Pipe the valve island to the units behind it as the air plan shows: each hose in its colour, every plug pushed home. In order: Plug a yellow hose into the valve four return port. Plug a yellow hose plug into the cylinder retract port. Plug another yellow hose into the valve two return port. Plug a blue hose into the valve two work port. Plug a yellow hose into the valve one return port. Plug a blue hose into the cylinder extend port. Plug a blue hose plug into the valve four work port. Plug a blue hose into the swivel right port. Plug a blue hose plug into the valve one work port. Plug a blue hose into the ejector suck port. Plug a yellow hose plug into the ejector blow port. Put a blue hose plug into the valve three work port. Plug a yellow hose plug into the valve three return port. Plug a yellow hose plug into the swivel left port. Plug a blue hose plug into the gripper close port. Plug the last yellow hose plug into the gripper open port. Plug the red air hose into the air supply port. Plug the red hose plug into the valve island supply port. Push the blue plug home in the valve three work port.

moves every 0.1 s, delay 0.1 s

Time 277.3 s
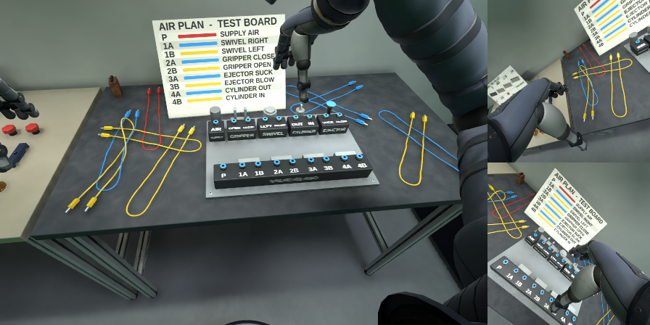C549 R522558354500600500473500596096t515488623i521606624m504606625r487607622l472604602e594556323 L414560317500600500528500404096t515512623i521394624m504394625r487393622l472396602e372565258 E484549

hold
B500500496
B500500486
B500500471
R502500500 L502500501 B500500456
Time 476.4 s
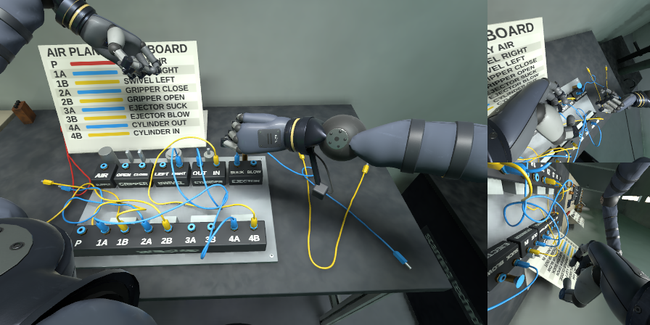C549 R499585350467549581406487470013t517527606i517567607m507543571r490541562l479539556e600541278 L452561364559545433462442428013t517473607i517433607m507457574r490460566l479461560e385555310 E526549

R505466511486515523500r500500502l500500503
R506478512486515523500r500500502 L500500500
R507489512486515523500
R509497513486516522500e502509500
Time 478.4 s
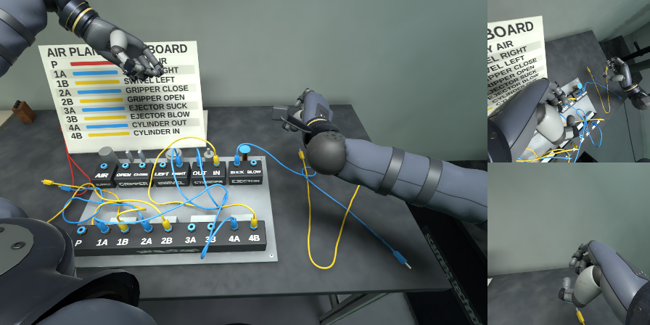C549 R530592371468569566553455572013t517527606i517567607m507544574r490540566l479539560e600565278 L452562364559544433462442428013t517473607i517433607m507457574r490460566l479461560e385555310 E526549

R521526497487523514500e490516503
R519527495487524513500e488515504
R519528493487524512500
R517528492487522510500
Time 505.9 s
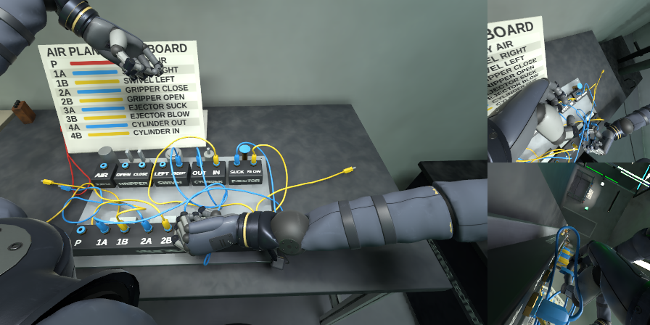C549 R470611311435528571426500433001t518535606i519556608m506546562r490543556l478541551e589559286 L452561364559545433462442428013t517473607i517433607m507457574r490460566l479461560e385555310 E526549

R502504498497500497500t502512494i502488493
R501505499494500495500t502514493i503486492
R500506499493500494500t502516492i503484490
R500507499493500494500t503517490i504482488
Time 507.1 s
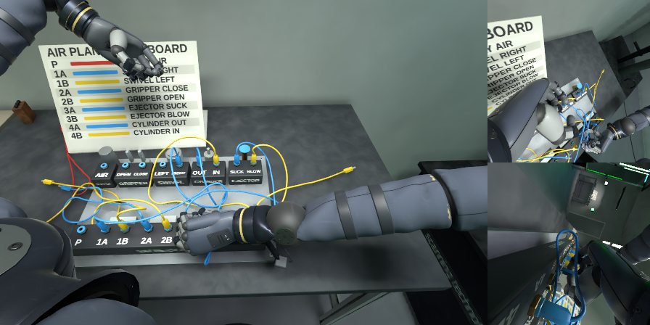C549 R470614311440543567426500433000t512536605i518557610m506545563r490543556l478541551e586554287 L452561364559545433462442428013t517473607i517433607m507457574r490460566l479461560e385555310 E526549

hold
R501503500
R501499500
R500497500
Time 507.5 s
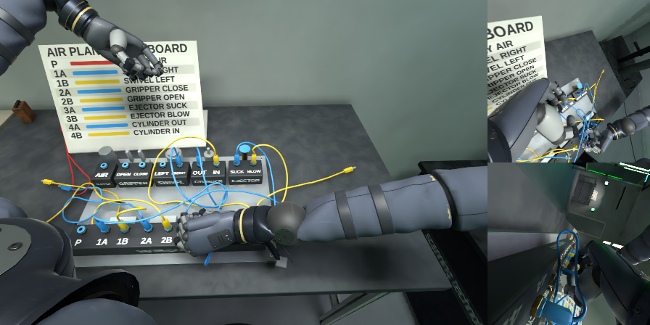C549 R470614311440544567426500433000t513536606i518557610m506545563r490543556l478541551e586554287 L452561364559545433462442428013t517473607i517433607m507457574r490460566l479461560e385555310 E526549

R501496500
Rt505515492i504483488m500501499
hold
Rt505517490i505481486
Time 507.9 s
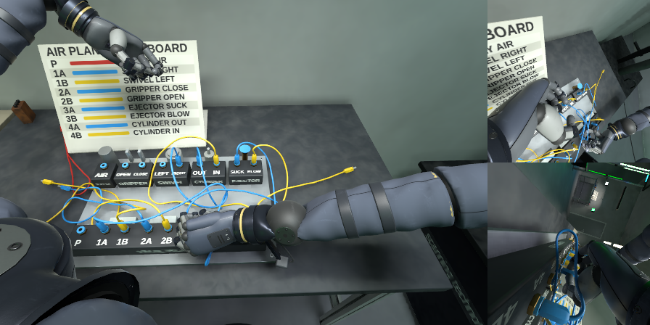C549 R471614310440544567426500433000t515536606i518557610m506545562r490543556l478541551e586553287 L452561364559544433462442428013t517473607i517433607m507457574r490460566l479461560e385555310 E526549

Rt505519489i505479485
R500500499
Rm500499501
hold
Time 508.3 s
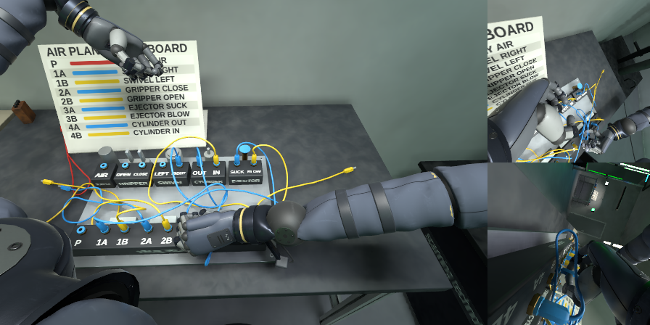C549 R470614310440544567426500433001t515536606i518557610m506546562r490543556l478541551e586552287 L452561364559544433462442428013t517473607i517433607m507457574r490460566l479461560e385555310 E526549

R501500500
Ri505480485
Rt504515491i504484488m500500502r500499502l500500501
Rt503504497i501497494m500500506r500498504l501499505
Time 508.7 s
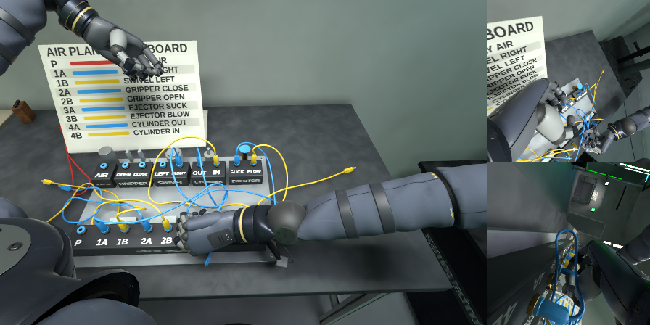C549 R471614310440544567426500433000t515536606i518557610m506545563r490543556l478541551e586553287 L452561364559544433462442428013t517473607i517433607m507457574r490460566l479461560e385555310 E526549

Rt502494501i499508497m500498508r500498508
Rt502492501i499510498m500499506r500499505l501498506
Rt501491502i499510499
Rt501492500i500504500m500500502r500500502l500499503
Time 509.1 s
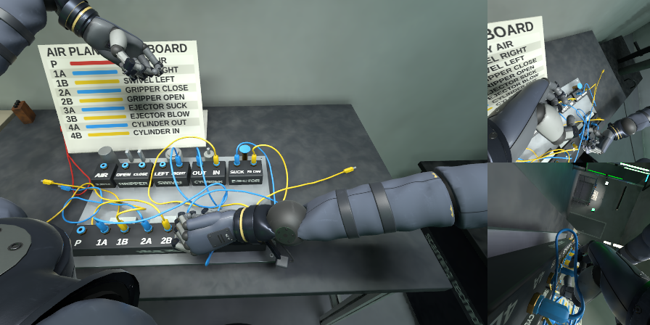C549 R471614310440544567426500433009t517530607i518565608m506543571r490541563l479540557e586553287 L452561364559544433462442428013t517473607i517433607m507457574r490460566l479461560e385555310 E526549

Rm500500503
R500500499t500497499r500500502
R503495496r500500502l500500501
R507489492t500501500
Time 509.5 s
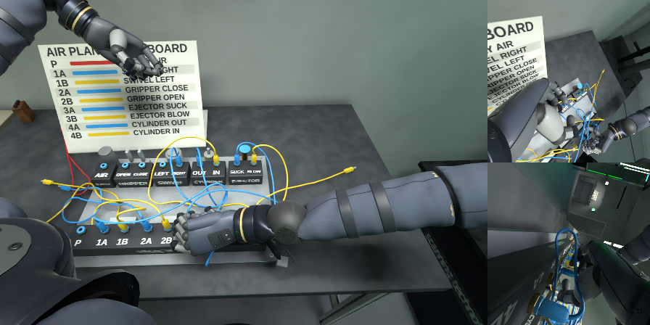C549 R471614310440544567426500433016t518524606i518567607m506543574r490541565l479539559e586552287 L452561364559544433462442428013t517473607i517433607m507457574r490460566l479461560e385555310 E526549

R512480489499500500500
R515472486t500502500
R515460489498499498500t500502500
R513450493497498497500
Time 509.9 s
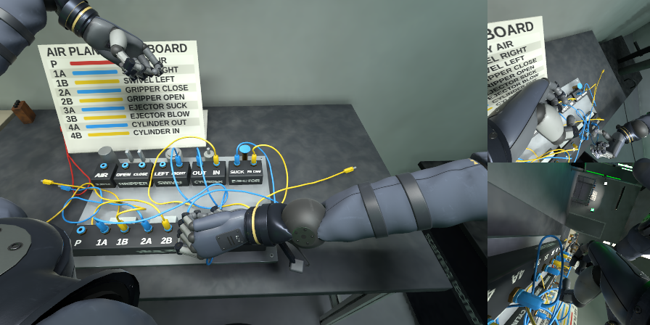C549 R476604305440545566426500433015t518525606i518567607m506543574r490541566l479539560e590542285 L452561364559544433462442428013t517473607i517433607m507457574r490460566l479461560e385555310 E526549

R515444499495498496500
R520444503493497494500e531501479
R532452507491497492500t499501500e530511479
R544463510490496490500
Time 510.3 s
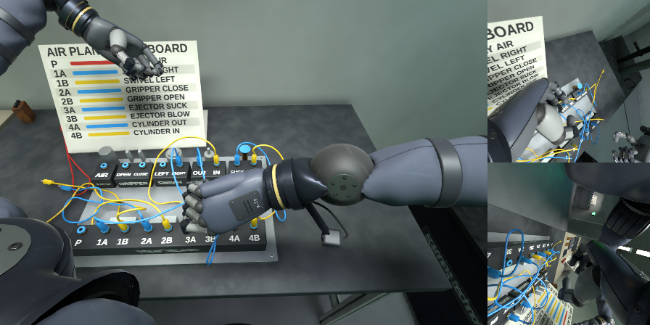C549 R484581305442555560428500430013t518527606i518567607m506543574r490541566l479539560e601535276 L452561364559544433462442428013t517473607i517433607m507457574r490460566l479461560e385555310 E526549

R552475512489495488500
R557486514488495488500
R558492515487495487500
R558495515487495487500
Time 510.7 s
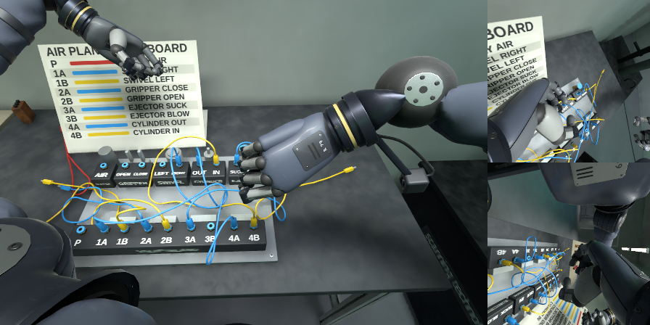C549 R507572309449573546433500425013t517527606i518567607m506543574r490541566l479539560e612537268 L452561364559544433462442428013t517473607i517433607m507457574r490460566l479461560e385555310 E526549

R558495515488495486500
R558495515488495485500
R558496514489495485500
R557498514489495485500
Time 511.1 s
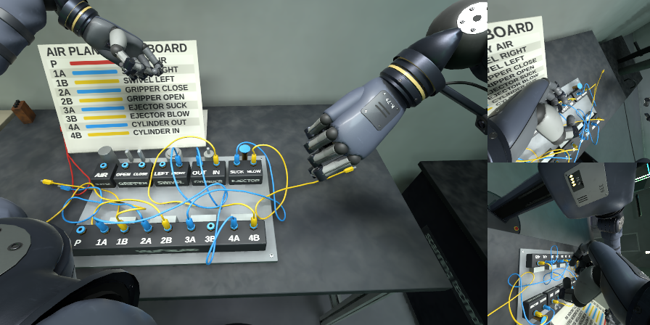C549 R532570315463588528439499421013t517527606i518567607m506543574r490541566l479539560e614534265 L452561364559545433462442428013t517473607i517433607m507457574r490460566l479461560e385555310 E526549

R552501513490496486500
R545504511492496487500
R537507508494497490500
R530509505495498492500
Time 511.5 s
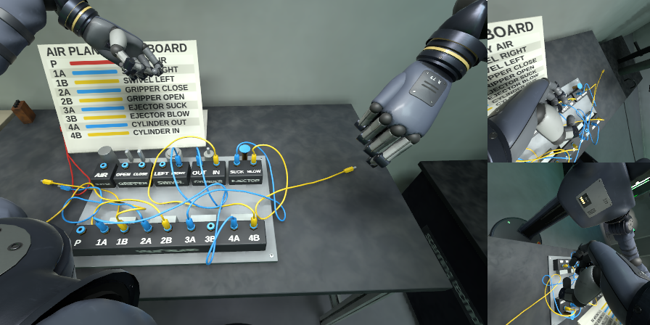C549 R554570319478597514445499417013t517527606i518567607m506543574r490541566l479539560e611531266 L452561364559545433462442428013t517473607i517433607m507457574r490460566l479461560e385555310 E526549

R521510503496499494500
R514508502498499496500
R508504501
hold
